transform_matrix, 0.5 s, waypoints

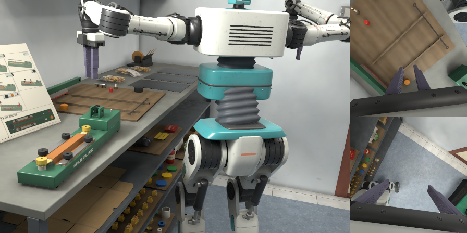R 360 -400 198, 0 0 -100, -13 -99 0, 128. L 156 557 138, 0 -1 -100, -86 -52 0, 34. Base. Camera -1278 571 428, 92 -23 -30, -23 -97 5
right matrix: 0.992 -0.126 0.001 0.360 -0.126 -0.992 -0.002 -0.400 0.002 0.002 -1.000 0.198; gripper: 0.128
left matrix: 0.518 -0.855 0.003 0.156 -0.855 -0.518 -0.009 0.557 0.009 0.002 -1.000 0.138; gripper: 0.034
base: 0.000 0.000 0.000

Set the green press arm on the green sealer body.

left matrix: 0.886 -0.463 -0.004 0.303 -0.463 -0.886 -0.001 0.695 -0.003 0.003 -1.000 0.143
